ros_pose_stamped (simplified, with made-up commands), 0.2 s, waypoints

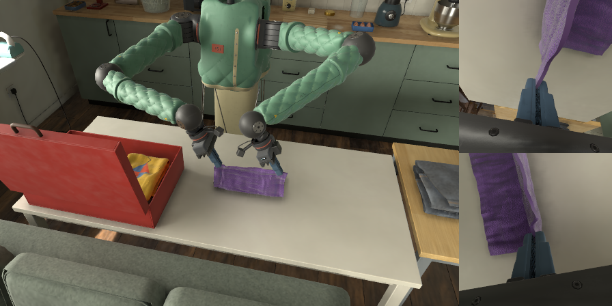R 862 126 932, 0 46 -89, 100 1 1, 3. L 861 346 936, 1 50 -87, -100 0 -1, 3. Base. Camera 1757 355 1739, -76 -16 -64, -21 98 1
right_pose: {position: {x: 0.8622, y: 0.1261, z: 0.9325}, orientation: {x: -0.684, y: -0.689, z: -0.171, w: 0.167}}
right_gripper: {position: 0.0028}
left_pose: {position: {x: 0.8609, y: 0.3458, z: 0.9365}, orientation: {x: -0.684, y: 0.683, z: 0.180, w: 0.184}}
left_gripper: {position: 0.0027}
base: {forward: 0.0000, left: 0.0000, turn_left: 0.000}

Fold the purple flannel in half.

right_pose: {position: {x: 0.8473, y: 0.1250, z: 0.9309}, orientation: {x: -0.676, y: -0.695, z: -0.201, w: 0.138}}
right_gripper: {position: 0.0001}
left_pose: {position: {x: 0.8458, y: 0.3458, z: 0.9328}, orientation: {x: -0.691, y: 0.675, z: 0.147, w: 0.212}}
left_gripper: {position: 0.0000}
base: {forward: -0.0001, left: 0.0002, turn_left: 0.000}
